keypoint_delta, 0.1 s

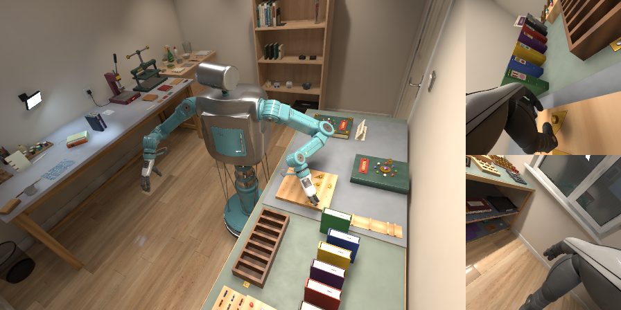R -577 886 921, 0 100 0, -37 0 -93, 96, tips 15 -12 123, 21 106 124, 4 106 125. L 245 962 752, 35 94 2, -15 3 99, 16, tips 17 -25 106, 17 -69 108, 6 -43 74. Base. Camera 1014, -10 63 77, 99 15 0

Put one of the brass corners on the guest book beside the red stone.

R500500500 L500503501500500496499500505t500498500i500502500m500500500 B500500500
